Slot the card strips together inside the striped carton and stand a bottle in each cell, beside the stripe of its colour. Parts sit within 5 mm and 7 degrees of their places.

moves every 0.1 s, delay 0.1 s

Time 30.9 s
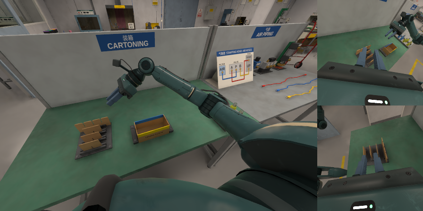C541 R444575336427561469462503593021e550568327 L392552294546543578588490454022e381582202 E477541

R471533514508501484500 L520524508492511511500e493490509
R473535514508501484500 L520524509492512511500e493490512
R476536512508501485500 L519523508492512511500e494491514
R480536510507500486500 L519523508492511511500
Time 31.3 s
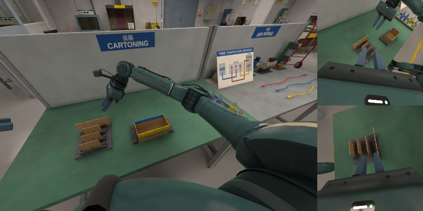C541 R432590341444580477464501593021e531561326 L401562298549560563579498439022e378577206 E477541

R486531507505500489500 L520524508492511511500
R492523505503501494500 L519524508492511511500
R497515502 L518524507492511511500
R499509500 L518524507492512511500
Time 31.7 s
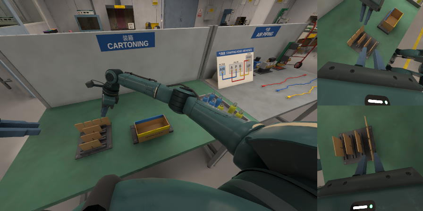C541 R428601344453586482464500593021e522561323 L409573301547575546568503426022e377575215 E477541

R500505500 L518525507491512510500
L516525507491511510500
L515526507492511511500
R500500500 L514526506493512511500e502494521
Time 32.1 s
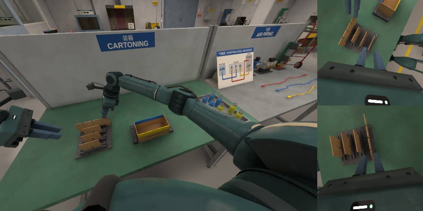C541 R428602344453586482464500593021e522561323 L417584304540587528553503415022e379576227 E477541

L513527505492512511500e501491520
L511527504492511511500e501491519
L508526503494508508500e502496513
L505522502497505505500
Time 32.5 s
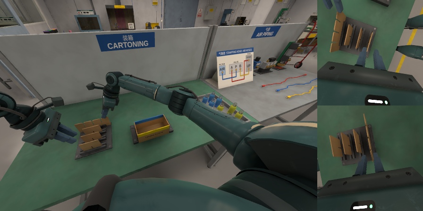C541 R428602343453586482464500593021e522561323 L422596306529595512538500407022e379572234 E477541

L502516501
L501509501499501501500
L500504500
L500502500
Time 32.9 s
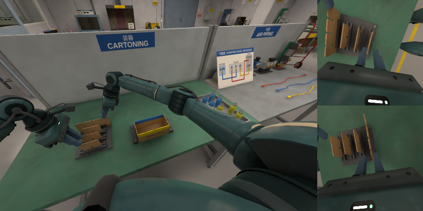C541 R428602344453586482464500593021e522561323 L422600306527596510536500407022e380574235 E477541

L500501500
hold
hold
R497506500
R494512500501501499500
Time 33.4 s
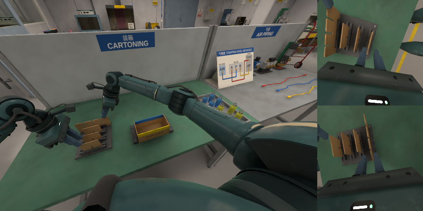C541 R428602344453586482464500593021e522561322 L422601306527596510536500407022e380574235 E477541

R494516500
R496516499500501500500
R499513500
R500507500
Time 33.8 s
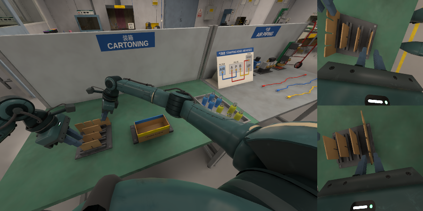C541 R426609343453587483465500594021e520564321 L422601306527596510536500407022e380574235 E477541

R500503500
R500501500
hold
R500500500500500500479
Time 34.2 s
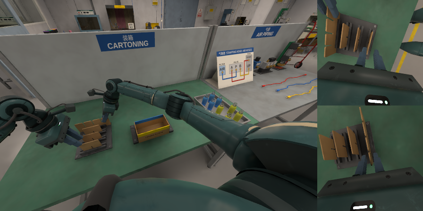C541 R425610343453587483466500594021e520564321 L422601306527596510536500407022e380574235 E477541

hold
hold
hold
hold
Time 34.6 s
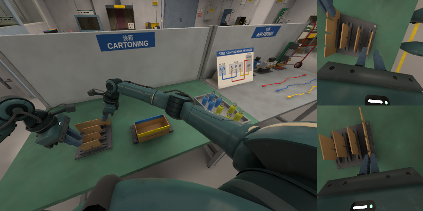C541 R425610343453587483465500594002e520564321 L422601306527596510536500407022e380574235 E477541

hold
R500493500
R500485500
R500473500e500485506
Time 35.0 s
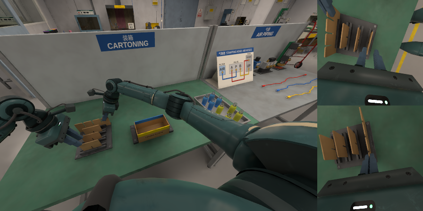C541 R425608343453587483466500594002e520563321 L422601306527596510536500407022e380574235 E477541

R501464500e503480507
R508462499
R518465499
R532473499
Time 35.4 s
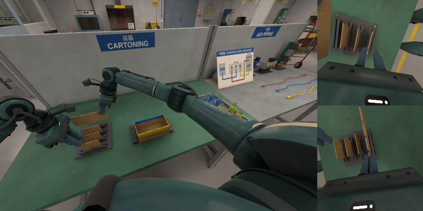C541 R428594343453587483466499594002e525556325 L423601306527596510536500407022e380574235 E477541

R544481498
R552489498
R554495497
R554499497499499499500e552504503
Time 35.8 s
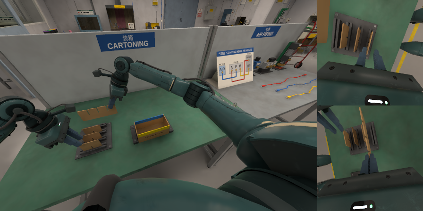C541 R447586343453587484466499594002e546559329 L422601306527596510536500407022e380574235 E477541

R554500497
R555499498
R554499498500499500500
R555500497
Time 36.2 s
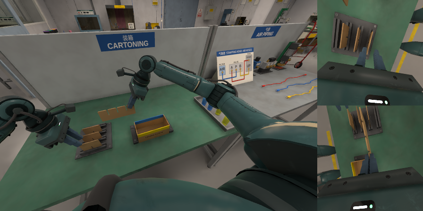C541 R471585342453587483465500594002e568560327 L422601306528596510536500407022e380574235 E477541

R555500497
R553502498
R550505498
R540508498499499500500
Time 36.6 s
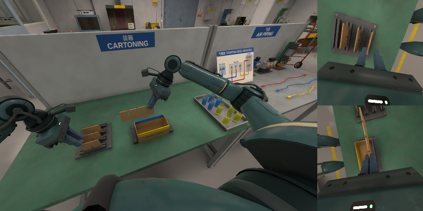C541 R494585341453587483465499594002e589559319 L422601306527596510536500407022e380574235 E477541

R528510499
R514510500
R505508500
R502505500
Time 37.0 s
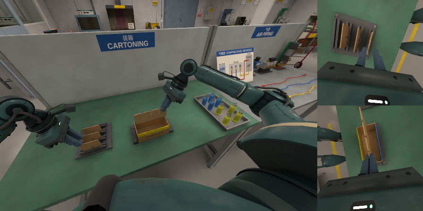C541 R505589340453587482464500593002e596559315 L422601306527596510536500407022e380574235 E477541

R501502501
hold
R499501500
hold
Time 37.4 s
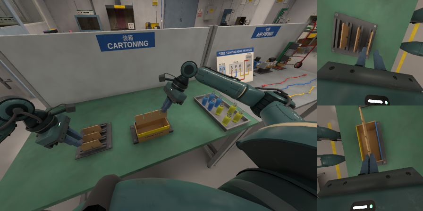C541 R505590340453587482464500593002e596560315 L422601306527596510536500407022e380574235 E477541

hold
R498503498
R497507497500501499500
R498512498
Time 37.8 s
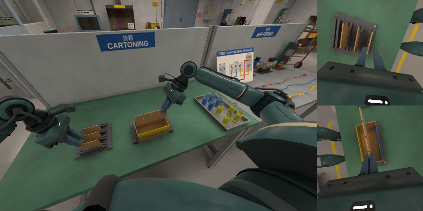C541 R504591340453587482464500593002e595560315 L422601306527596510536500407022e380574235 E477541

R499514500500501500500
R500516500
R501518500
R501523500e502503497
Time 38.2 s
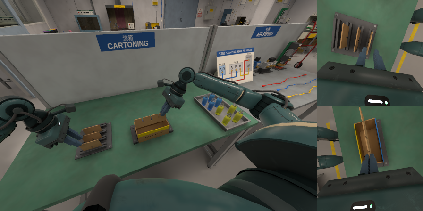C541 R504598339454587483465500594002e596562314 L422601306527596510536500407022e380574235 E477541

R500526501
R500524500
R500520500
R500513500
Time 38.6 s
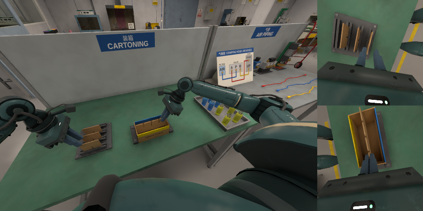C541 R504609339454587483465500594002e596565312 L423601306527596510536500407022e380574235 E477541

R500507500
hold
hold
hold
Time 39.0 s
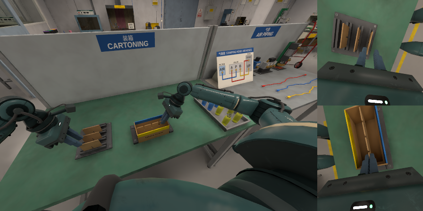C541 R504611340453587483465500594002e596566312 L422601306527596510536500407022e380574235 E477541

L500506502500501500500
L500513503501502499500
L500518503501502499500
L499519502500501500500
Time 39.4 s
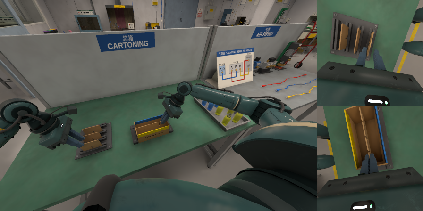C541 R504611340453587483465500594002e596566312 L422606307529595511534500406022e381576234 E477541

L500514501500501500500
L500508501
hold
L500501500
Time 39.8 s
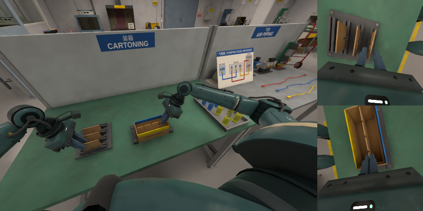C541 R504611340453587483465500594002e596566312 L422610308529595510533500406022e381577234 E477541

L500500500500500500479
hold
L500500500
hold
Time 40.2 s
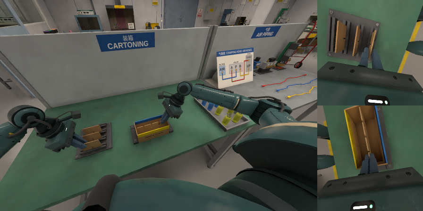C541 R504611340453587483466500594002e596566312 L422610308529595510533500406003e381577234 E477541

hold
hold
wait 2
L500494500
L500486500
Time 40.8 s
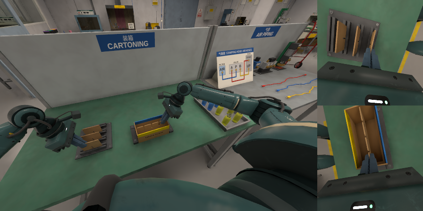C541 R504611340453587483465500594002e596566312 L422610308529595510533500406002e381577234 E477541

L500475500500498500500
L501468500500495500500
L503467501500490500500
L507471503500485500500
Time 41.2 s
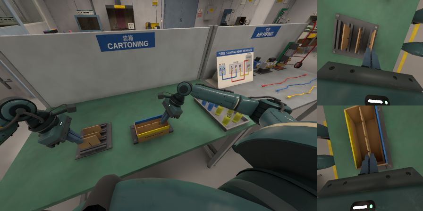C541 R504611340453587483465500594002e596566312 L423598308528595512538501408002e380572236 E477541

L513477506500483500500e498487511
L518482508500483500500
L522487509500482500500
L525491509500482499500
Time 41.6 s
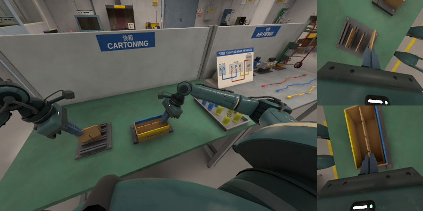C541 R504611340454587483465500594002e596565312 L429588310524595519560500420002e381568243 E477541

L526493509500482500500e507492519
L526495509500482500500e507489519
L526497509500482500500
L526499510500482499500
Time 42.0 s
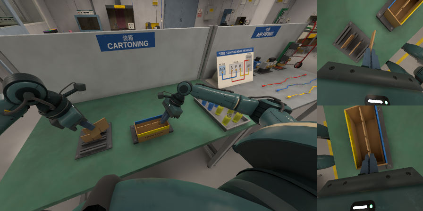C541 R504611340454587483465500594002e596566312 L440586314518595524580500439002e385566251 E477541

L526499510500482500500e513491523
L526499509500482500500e514490523
L526499509501482500500e515490522
L527499509500482500500e516486523
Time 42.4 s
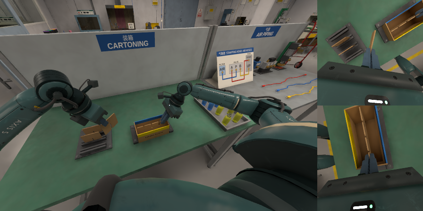C541 R504611340454587483465500594002e596565312 L452585318511595528593500463002e392563261 E477541

L526499509500482500500e517484523
L526499509500482499500e519484522
L526499509500482499500e521487521
L526499509501482500500e523485521
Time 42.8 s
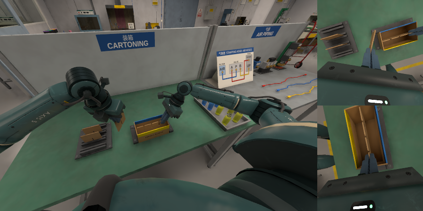C541 R504611340454587483465500594002e596565312 L463585322504595530599500490002e400556271 E477541

L526500509501483500500e525485520
L526500508500483500500e526482519
L526502508500482500500e528483518
L526503508500482499500e530491516
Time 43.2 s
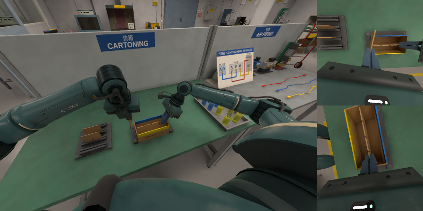C541 R504611340454587483465500594002e596566312 L475585325495595530599500516002e412549279 E477541

L523507507500486499500e526497512
L518510506500491500500e520501508
L511509504501495500500e512504504
L505507501e505506501
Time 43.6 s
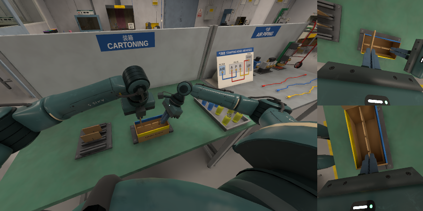C541 R504611339454587483465500594002e596565312 L484589328490595528594500534002e421549283 E477541

L501504500500500500500e501503500
L500502500
hold
hold
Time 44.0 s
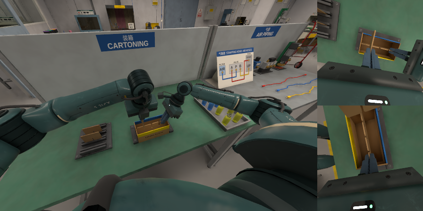C541 R504611340453587483465500594002e596565312 L485590328490595529594500535002e421549283 E477541

L502502497
L505505495500501500500
L505508496
L503509498499502500500
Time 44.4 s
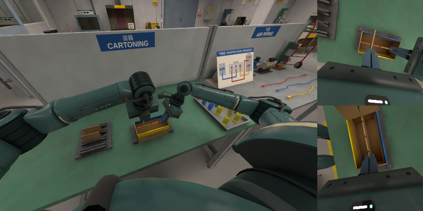C541 R504611340453587483465500594002e596565312 L486592327490595529594500534002e422551283 E477541

L501511499
L500512499
L499513500
L500514500
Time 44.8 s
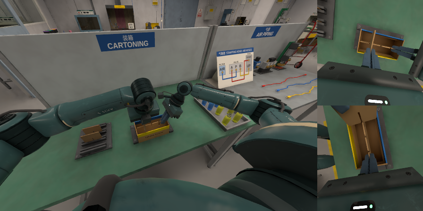C541 R504611340454587483466500594002e596565312 L486597326491595528595500532002e421553283 E477541

L500521500
L499527500
L499528500
L500524500
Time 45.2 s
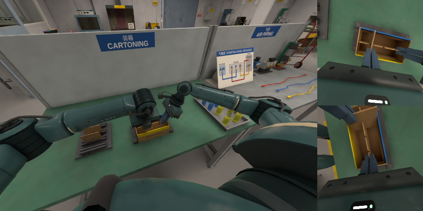C541 R504611340454587483466500594002e596565312 L486607326491595528595500532002e421558282 E477541

L500516500
L500509500
L500505500
hold
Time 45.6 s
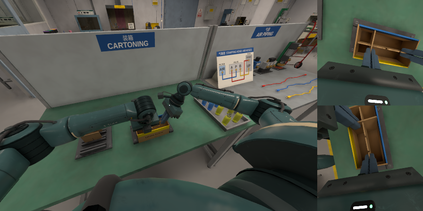C541 R504611340454587483466500594002e596566312 L486611326491595528595500533002e422560281 E477541

hold
L499502500
R500500500500500500516 L499502500500500501516
hold
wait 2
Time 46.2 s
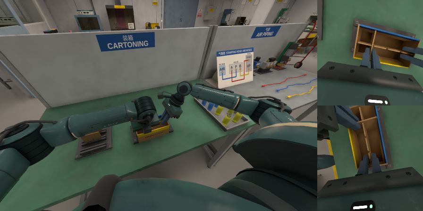C541 R504611339454587483466500594018e596565312 L486611326490595528595500533015e422560281 E477541

R500500500 L501499500
hold
hold
hold
R500494500 L500493500
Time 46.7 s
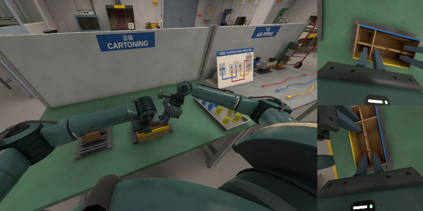C541 R504611340454587483466500594018e596565312 L486611326490595528595500533018e422560281 E477541

R500487500500499500511 L499485500500501499503
R502480500503496500500 L496477499500505499500
R503476501506492500500 L491473499500510500500
R506478501508488500500 L484476498500514500500
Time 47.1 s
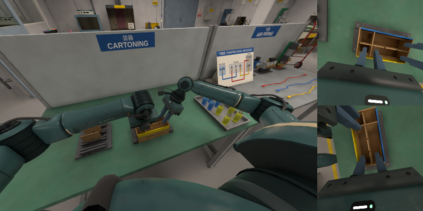C541 R505603340455588484460496591029e597563313 L484602326493595529597500525021e418555281 E477541

R509482502509486500500 L478482498500516500500
R511485502509485500500 L474488497500517500500
R513486503510484500500 L473492497500518500500
R515488503510484500500 L472496497500518500500
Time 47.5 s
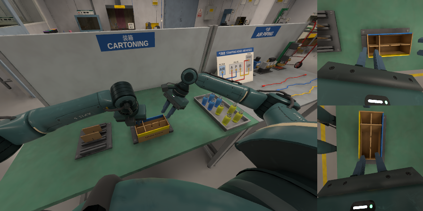C541 R510596341458590487441483579029e599559312 L474596325500595530600500500021e406552276 E477541

R516489503509484499500 L472499497500518500500
R516490503509484499500 L472500496500518500500
R516491503509485499500 L472500496500518500500
R518491503509485499500 L471500496500518500500
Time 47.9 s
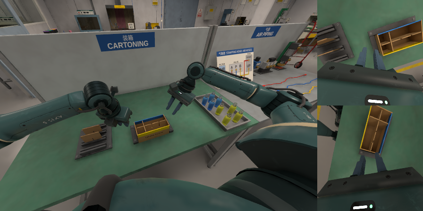C541 R517592342462592491424474559029e603556310 L461596324509595530596500473021e393552266 E477541

R517492503508484499500 L471500496500518500500
R517493504508484498500 L471500496500518500500
R518494504508484498500 L472500496500518500500
R519493503508484498500 L472500496500519500500
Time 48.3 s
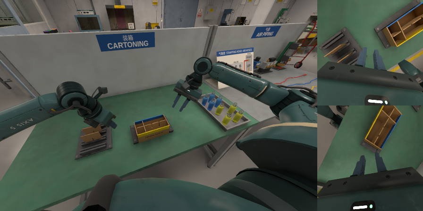C541 R525588344465594494412470535029e606553307 L449596322516595526585500448021e384552256 E477541

R519494503508484498500 L471500495500519500500
R518494504508484498500 L471500495500518500500
R518494504508484498500 L471500495500518500500
R518494503507484498500 L472501496500518500500
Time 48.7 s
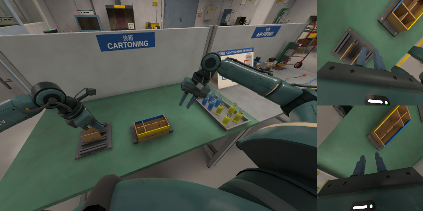C541 R533585345469595498405469509029e610550304 L436596320523595521567500426021e379551248 E477541

R518494503507484497500 L472502495500518500500
R518494504507484497500 L472504495500518499500
R518493504507483497500 L472506495500518499500
R519493503507483497500 L476510496500515500500
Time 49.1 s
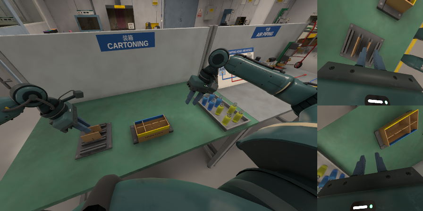C541 R541583347473596501405474482029e613548300 L424598318529595514545499411021e376552242 E477541

R519494503507484497500 L482513497501510500500
R519494503506484497500 L489512498500505500500
R518494504506483496500 L495508499
R518494504506483496500 L500505500500500501500
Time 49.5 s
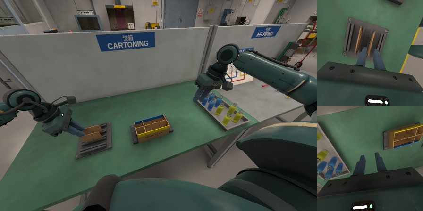C541 R549580348477597504412481456029e616545297 L418602318531595511536499407021e375554240 E477541

R518494503506484496500
R519493503505486497500
R518493503504488498500 L500500500
R512496502
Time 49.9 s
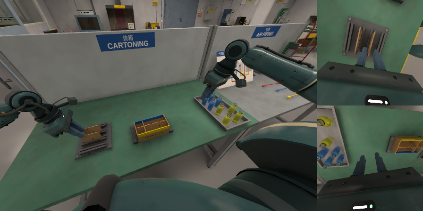C541 R557577350480598507423489437029e619542293 L418603318530595512537500407021e375554240 E477541

R504499501500498499500
R500500501500500499500
hold
L500501500500501500500
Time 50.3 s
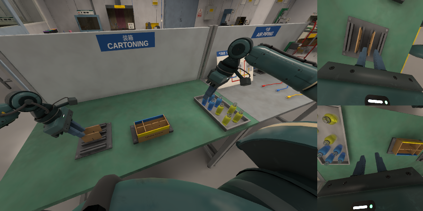C541 R558577350481598508424490436029e619542292 L418603318530595512537500407021e375554240 E477541

L501505501500502500500
L502511501500504500500
L501514500
L500514500
